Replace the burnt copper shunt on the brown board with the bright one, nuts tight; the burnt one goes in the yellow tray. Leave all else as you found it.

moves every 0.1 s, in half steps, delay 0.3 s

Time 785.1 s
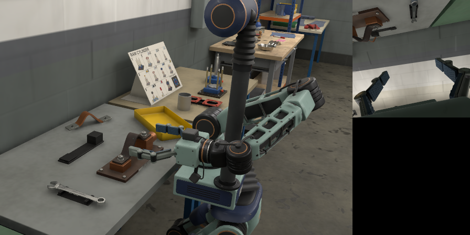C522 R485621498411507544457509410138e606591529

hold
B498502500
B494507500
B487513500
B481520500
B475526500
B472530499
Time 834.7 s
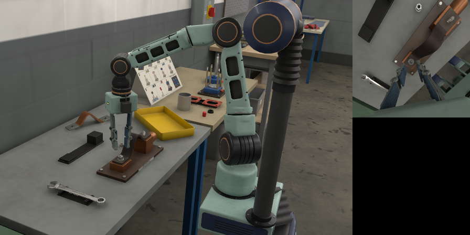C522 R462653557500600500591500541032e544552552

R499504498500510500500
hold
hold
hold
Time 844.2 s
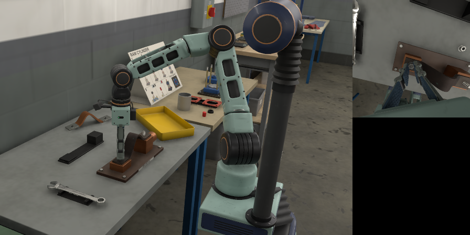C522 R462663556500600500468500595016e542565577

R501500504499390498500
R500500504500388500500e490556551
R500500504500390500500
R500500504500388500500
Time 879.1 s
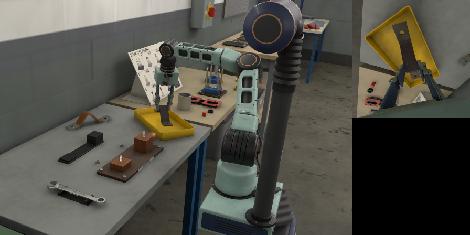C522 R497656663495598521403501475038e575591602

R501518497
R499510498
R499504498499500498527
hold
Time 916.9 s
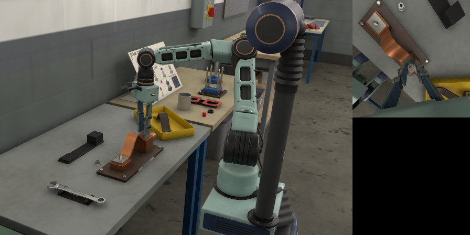C522 R479655595500600500427500569025e566576592

R500502500500396500500
R500502500500434500500
hold
hold
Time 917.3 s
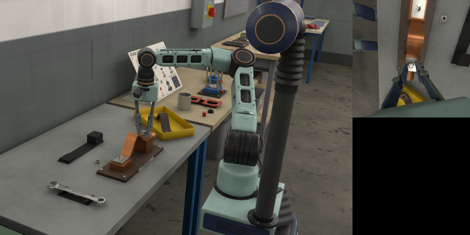C522 R479655595500600500401500484025e567590602

R500500500500500500484
hold
hold
hold
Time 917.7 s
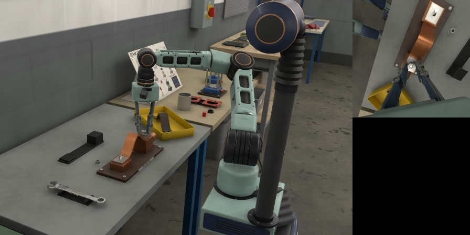C522 R479655595500600500403500474025e566591603

hold
hold
R498500501500508500500
R498500501500546500500e500484489
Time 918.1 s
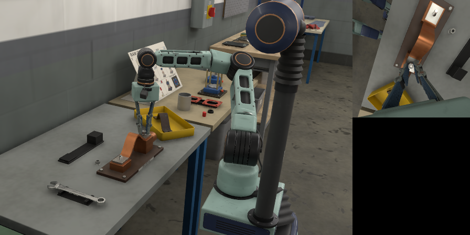C522 R479655595500600500403500474016e567591603

R498500501500588500500
R498500501500608500500
R498500501500612500500e499452464
R498500501500614500500
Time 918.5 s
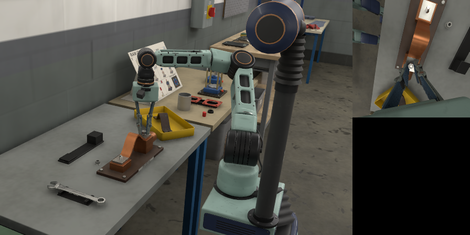C522 R480655595500600500400500508016e567587600

R496500500500614500500e493452460
R496500500500614500500
R496500500500612500500
R496500501500612500500e485456452
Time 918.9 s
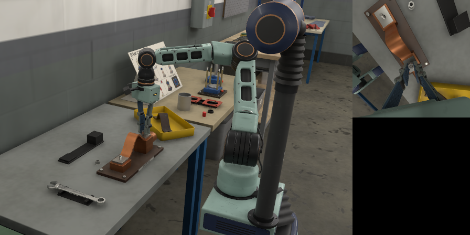C522 R480655595500600500431500572016e567579594

R496500501500612500500
R494500502500614500500e480462450
R494502502502614499500
R494502502502612499500e476466449
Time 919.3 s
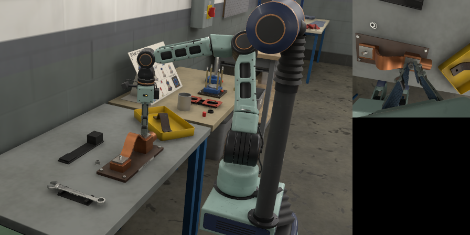C522 R480656595500600500517500599016e564566581

R494502502502614499500
R495502504502612499500e478474455
R497502503502614499500
R497502503502614499500e480482461
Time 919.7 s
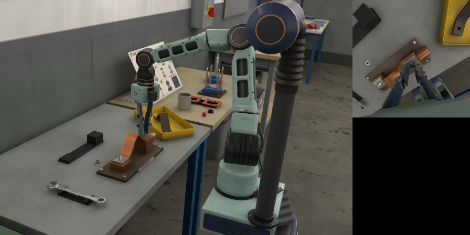C522 R480656595500600499579500562016e560561573

R497502503502612499500
R497502503502612499500
R497502503502606499500e484490476
R499502503502566499500
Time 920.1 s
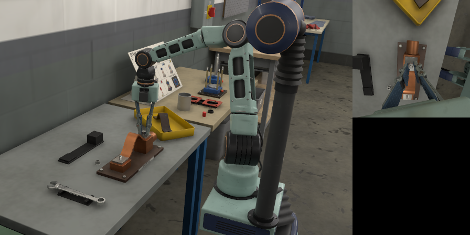C522 R480656595500600499599500483016e555556564

R499502503502524499514
R499502503502504499509
hold
hold
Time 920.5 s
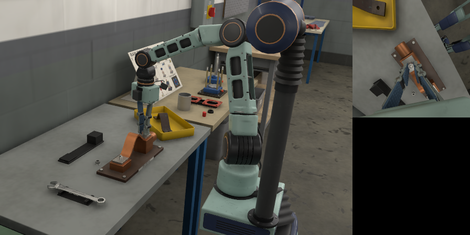C522 R479656595500600500571500430016e553554559

R502502499500492500500
R500502500500454500500
R501502502500412500500e513510523
R501500502500392500500
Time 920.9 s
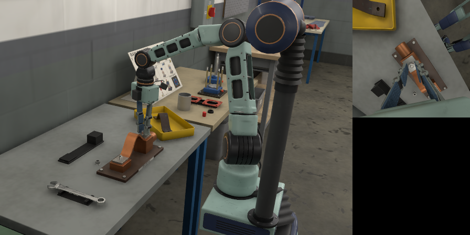C522 R479655595500600500571500430025e552554559

R501500502500388500500e520514533
R500500500500388500500
R500500500498390501500e521520541
R499500498498390501500
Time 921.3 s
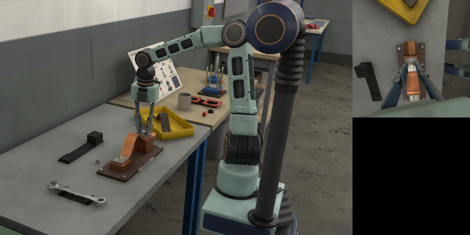C522 R479656595500600501599500487025e555555562

R500500500500390500500e524528549
R500500500500386500500
R501500502500388500500
R500500500500390500500e518538551
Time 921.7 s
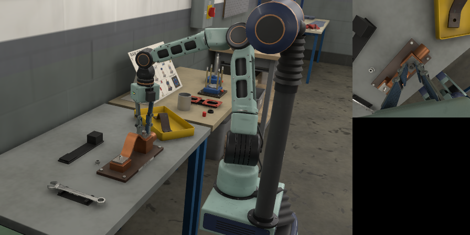C522 R479656595500600500577500564025e559559570

R500500500500388500500
R500502500500388500500e514546552
R500502500500390500500
R500502500500388500500
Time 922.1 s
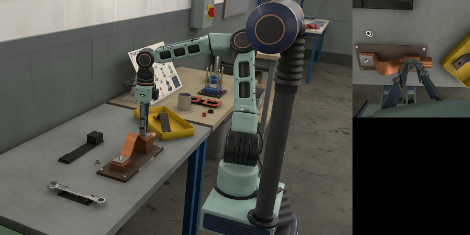C522 R479656595500600500492500600025e564569584

R500500500500388500500e505552545
R500500500500388500500
R500500500500388500500
R500500500500390500500e497550536
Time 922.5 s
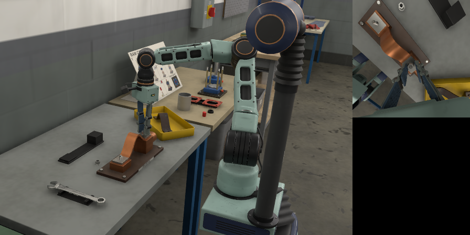C522 R479656595500600500428500569025e566576592

R500502500500396500500
R500502500500434500500
R499500498500476500500
hold
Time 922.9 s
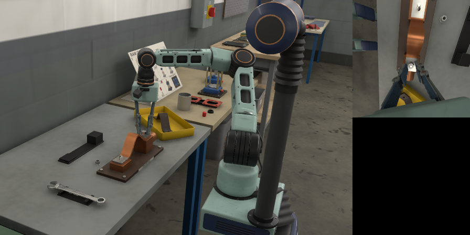C522 R479656595500600500400500493025e567587600

R500500500500502500484
hold
hold
hold
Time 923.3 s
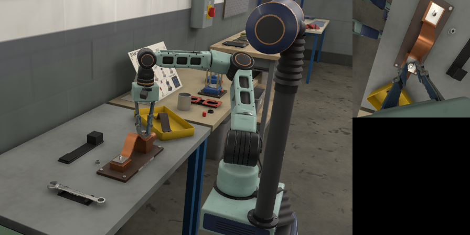C522 R479656595500600500403500474025e566591603

hold
hold
hold
hold
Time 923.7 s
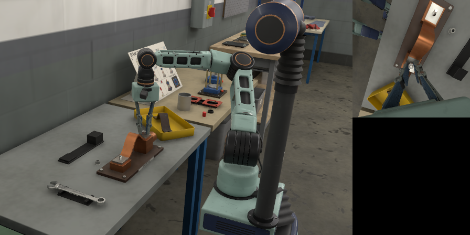C522 R479656595500600500403500475016e566591603

R498500501500546500500e501484491
R498500501500592500500
R498500501500610500500
R498500501500612500500e499452464
R497500499500614500500
R497500499500612500500
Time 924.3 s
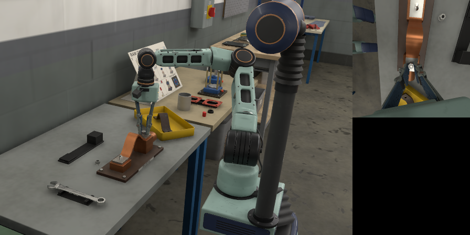C522 R480656595500600500402500517016e567587600

R496500500500612500500e489452457
R496500500499612498500
R496500501499612498500e483456453
R496500501502614499500
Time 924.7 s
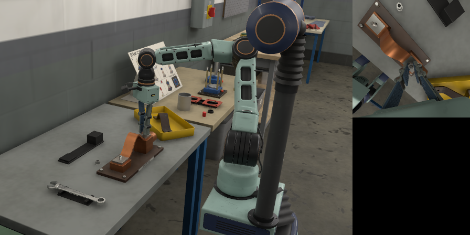C522 R480656595500600500447500585016e567576591

R494502502502614499500e481460447
R494502502502612499500
R494502502502612499500e478466451
R494502502503612501500
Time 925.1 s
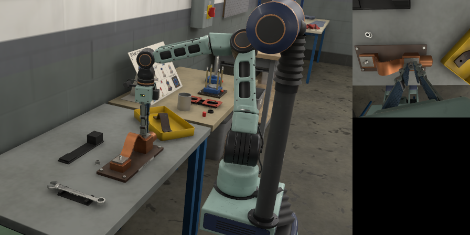C522 R480656595500600499538500593016e562564578

R495502504502614499500e478474455
R497502503502614499500
R497502503502612499500e480482461
R497502503502612499500
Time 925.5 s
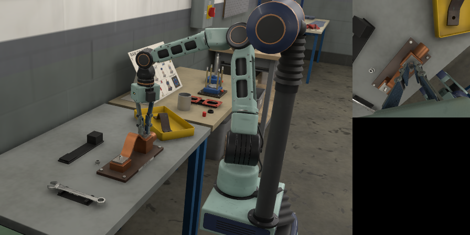C522 R480656595500600499590500544016e559559571

R497502503502614499500e481488469
R497502503504606499500
R499502503502568499500
R499502503502526499514
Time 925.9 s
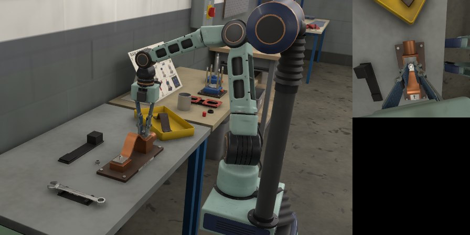C522 R480656595500600499593500463016e554555562

R499502503502504499509
hold
R502502499500500500500
R500500500500492500500
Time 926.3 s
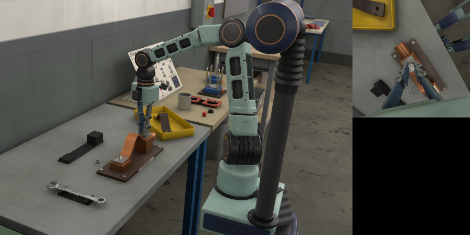C522 R479656595500600500571500429020e552554558

R500500500500454500500e508504516
R501500502500412500500
R501500502498392501500
R500500500498388501500e520516533
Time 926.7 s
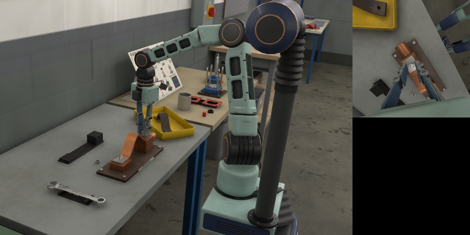C522 R479656595500600500580500440025e553554560

R500500500500390500500
R502500499500390500500e522520541
R500500500500390500500
R501500502498390501500e524528549
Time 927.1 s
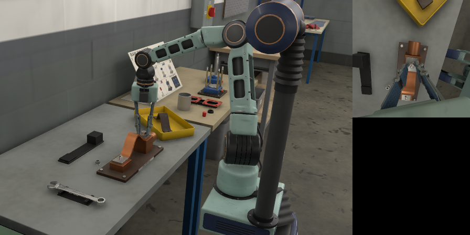C522 R479656595500600500598500518025e557557566

R499500498498388501500
R500502500500386500500e521536552
R500502500500390500500
R500500500500390500500e517542554
